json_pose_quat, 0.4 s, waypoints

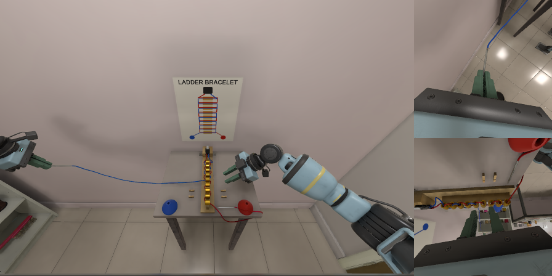R 485 -87 110, 0 71 -71, -99 -12 -12, 26. L 504 666 165, 24 -14 -96, -91 -38 -17, 3. Base. Head 0 40. Camera 138 0 620, 77 0 -64, 0 -100 0
{"right": {"position": [0.485, -0.087, 0.110], "rotation": [0.293, -0.706, 0.595, 0.247], "gripper": 0.026}, "left": {"position": [0.504, 0.666, 0.165], "rotation": [0.009, -0.820, 0.555, -0.142], "gripper": 0.003}, "base": [0.000, 0.000, 0.000], "head": [0.000, 0.699]}

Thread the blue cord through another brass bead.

{"right": {"position": [0.484, -0.087, 0.110]}, "left": {"position": [0.482, 0.567, 0.160], "rotation": [-0.035, -0.870, 0.478, -0.112], "gripper": 0.000}}
